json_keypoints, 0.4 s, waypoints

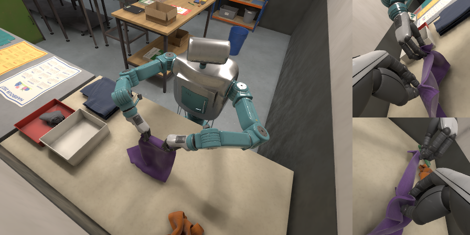R 622 -41 977, 1 3 -100, 24 97 3, 3, tips 18 41 122, 21 58 124, 4 59 124. L 621 112 1010, 8 -20 -98, -37 91 -21, 0, tips 12 -43 122, 21 -57 126, 4 -52 123. Base. Camera 923 282 1684, -55 -29 -79, -54 84 7
{"right": {"points": [621.1, -45.1, 1096.8, 619.2, -52.0, 976.5, 624.6, -30.1, 977.3], "thumb": [18.3, 40.7, 122.2], "index": [20.7, 58.1, 124.4], "middle": [3.8, 58.6, 123.8]}, "left": {"points": [611.1, 135.9, 1127.0, 617.0, 121.3, 1007.6, 624.4, 103.2, 1011.9], "thumb": [12.2, -43.0, 122.4], "index": [20.9, -57.2, 125.6], "middle": [4.3, -52.1, 122.8]}, "base": [0.0, 0.0, 0.000]}

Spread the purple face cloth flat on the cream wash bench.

{"right": {"points": [612.3, -44.1, 1115.4, 611.5, -50.1, 995.1, 616.4, -30.8, 995.8], "thumb": [17.5, 52.8, 117.3], "index": [20.0, 48.7, 121.2], "middle": [4.1, 54.9, 122.1]}, "left": {"points": [604.3, 134.6, 1155.0, 610.1, 119.9, 1035.6, 617.6, 101.9, 1039.9], "thumb": [17.5, -56.4, 117.3], "index": [20.0, -44.0, 120.2], "middle": [4.4, -50.3, 122.0]}, "base": [-0.1, -0.2, -0.001]}
